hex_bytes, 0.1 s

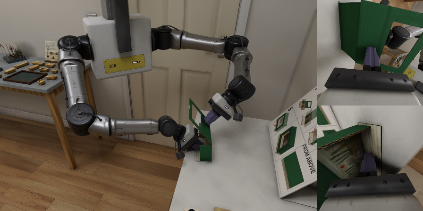R 167 612 660, 81 58 -7, -58 82 5, 0. L 191 493 682, -65 75 -12, -76 -65 8, 0. Base. Camera 1427, -1 53 85, 100 1 0

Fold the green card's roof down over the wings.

800800800800800800FFF84A80F84C7F875C806FF3800800800
